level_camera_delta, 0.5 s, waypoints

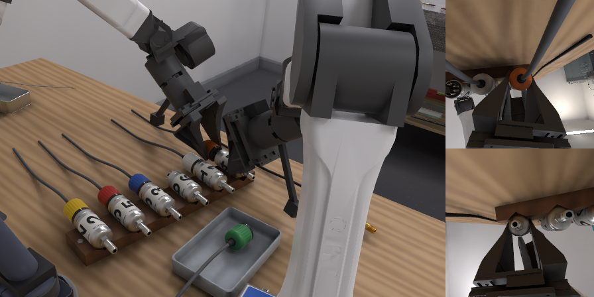R 66 432 658, -52 64 57, -74 1 -68, 31. L 13 434 715, 63 67 -39, 70 -28 65, 31. Camera 1267, 4 51 86, 100 -8 0

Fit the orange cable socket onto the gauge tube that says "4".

R499500501500500500490 L501501499497500497490
